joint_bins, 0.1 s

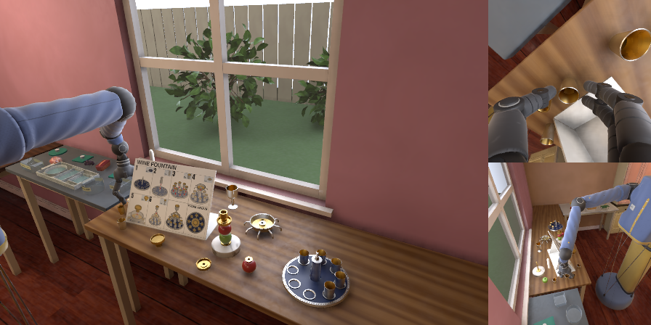R joints 87 -10 -124 62 -70 16 -159, 774 155 46, -12 -17 -98, 79 -61 1, 47, tips 0 -36 177, 15 34 178, -15 34 178. Torso joints 869. Base. Camera -63 -1069 898, 75 49 -44, 53 -85 -4

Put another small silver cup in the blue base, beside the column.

128 128 128 128 128 128 128 79 128 128 128 128 128 128 128 128 128 128 128 128 128
